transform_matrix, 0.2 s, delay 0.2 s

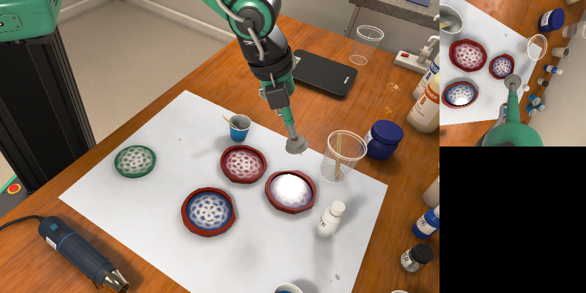R 394 649 156, 20 39 -90, 25 87 43, 40. Camera 770 396 615, -64 17 -75, 19 98 6
matrix: -0.947 0.250 0.200 0.394 0.311 0.868 0.387 0.649 -0.077 0.429 -0.900 0.156; gripper: 0.040

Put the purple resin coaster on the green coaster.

matrix: -0.947 0.250 0.200 0.394 0.311 0.868 0.387 0.649 -0.077 0.429 -0.900 0.124
